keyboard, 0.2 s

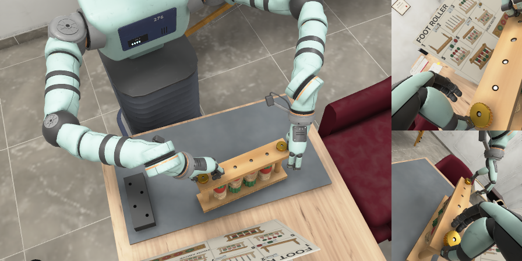R -23 910 395, 1 100 0, 98 -1 21, 35, tips 11 14 104, 18 62 106, 4 62 105. L 205 910 445, 0 100 0, 3 0 100, 38, tips 13 -11 105, 18 -62 105, 3 -62 105. Camera 1077, -5 86 51, 100 5 0

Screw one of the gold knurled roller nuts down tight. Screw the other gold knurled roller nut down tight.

R> x3 thumb 0 1 0 L> x3 thumb 0 -1 0
